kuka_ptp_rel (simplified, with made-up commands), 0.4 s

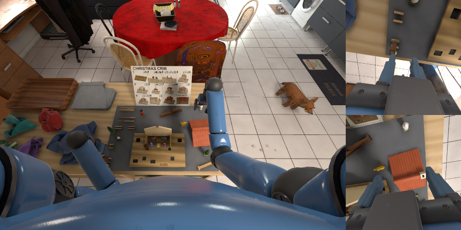R joints -4 18 97 0 -109 4, 553 -186 210, 10 0 -99, 0 -100 0, 94. L joints 38 -13 125 2 -111 -38, 293 374 164, 3 -1 -100, -1 -100 1, 34. Torso joints 801. Base. Head 0 60. Camera 97 0 910, 50 0 -87, 0 -100 0

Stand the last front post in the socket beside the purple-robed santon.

L: PTP_REL {A1 4.58, A2 1.64, A3 -4.93, A4 -0.72, A5 2.37, A6 -4.85}
